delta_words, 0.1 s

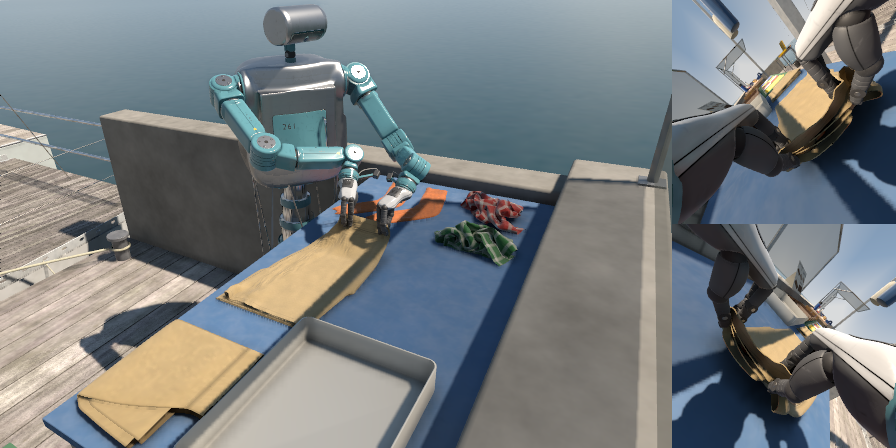R 21 674 1323, -5 96 -27, -20 -28 -94, 2, tips 16 32 125, 21 49 125, 4 49 126. L 123 674 1265, -17 96 -21, 60 27 76, 0, tips 17 -34 125, 22 -50 126, 3 -47 124. Base. Camera 752, -1 46 89, 100 3 0

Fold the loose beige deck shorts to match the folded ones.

R left 6 up 33 near 9 tipnear 4 tipleft 1 close 2t504539482i497475486m501485492 L left 4 up 33 near 9 tipnear 3 tipleft 3t503461480i496525486m502509495 B500500500
